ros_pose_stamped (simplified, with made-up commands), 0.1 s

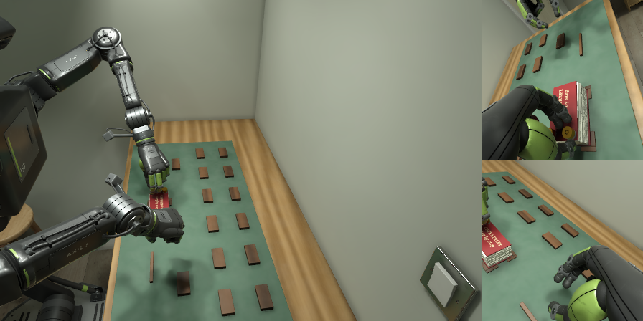R 440 -223 949, -15 31 -94, 90 43 0, 26, tips 15 26 124, 24 67 125, 6 68 125, -10 40 66, -21 39 59. L 410 44 903, 0 0 -100, -42 91 0, 22, tips 15 -28 124, 24 -65 125, 7 -66 125, -10 -40 66, -21 -39 60. Base. Camera 482 -882 1587, 19 82 -53, 98 -19 6
right_pose: {position: {x: 0.4403, y: -0.2228, z: 0.9491}, orientation: {x: -0.527, y: -0.832, z: -0.092, w: 0.148}}
right_gripper: {position: 0.0262}
right_thumb: {thumb_x: 0.0149, thumb_y: 0.0262, thumb_z: 0.1241}
right_index: {index_x: 0.0240, index_y: 0.0672, index_z: 0.1253}
right_middle: {middle_x: 0.0061, middle_y: 0.0677, middle_z: 0.1252}
right_ring: {ring_x: -0.0098, ring_y: 0.0404, ring_z: 0.0660}
right_little: {little_x: -0.0214, little_y: 0.0393, little_z: 0.0593}
left_pose: {position: {x: 0.4099, y: 0.0444, z: 0.9032}, orientation: {x: -0.217, y: 0.976, z: 0.002, w: 0.001}}
left_gripper: {position: 0.0224}
left_thumb: {thumb_x: 0.0147, thumb_y: -0.0281, thumb_z: 0.1243}
left_index: {index_x: 0.0241, index_y: -0.0653, index_z: 0.1253}
left_middle: {middle_x: 0.0067, middle_y: -0.0656, middle_z: 0.1253}
left_ring: {ring_x: -0.0101, ring_y: -0.0404, ring_z: 0.0658}
left_little: {little_x: -0.0214, little_y: -0.0392, little_z: 0.0596}
base: {forward: 0.0000, left: 0.0000, turn_left: 0.000}

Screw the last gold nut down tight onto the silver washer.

right_pose: {position: {x: 0.4400, y: -0.2230, z: 0.9486}, orientation: {x: -0.527, y: -0.832, z: -0.092, w: 0.148}}
right_gripper: {position: 0.0266}
right_thumb: {thumb_x: 0.0150, thumb_y: 0.0269, thumb_z: 0.1248}
right_index: {index_x: 0.0240, index_y: 0.0671, index_z: 0.1253}
right_middle: {middle_x: 0.0061, middle_y: 0.0682, middle_z: 0.1252}
right_ring: {ring_x: -0.0098, ring_y: 0.0404, ring_z: 0.0661}
right_little: {little_x: -0.0214, little_y: 0.0395, little_z: 0.0593}
left_pose: {position: {x: 0.4088, y: 0.0433, z: 0.9021}, orientation: {x: -0.315, y: 0.949, z: 0.006, w: -0.004}}
left_gripper: {position: 0.0223}
left_thumb: {thumb_x: 0.0147, thumb_y: -0.0282, thumb_z: 0.1243}
left_index: {index_x: 0.0240, index_y: -0.0659, index_z: 0.1254}
left_middle: {middle_x: 0.0067, middle_y: -0.0657, middle_z: 0.1252}
left_ring: {ring_x: -0.0101, ring_y: -0.0404, ring_z: 0.0660}
left_little: {little_x: -0.0208, little_y: -0.0395, little_z: 0.0588}
base: {forward: 0.0000, left: -0.0001, turn_left: 0.000}
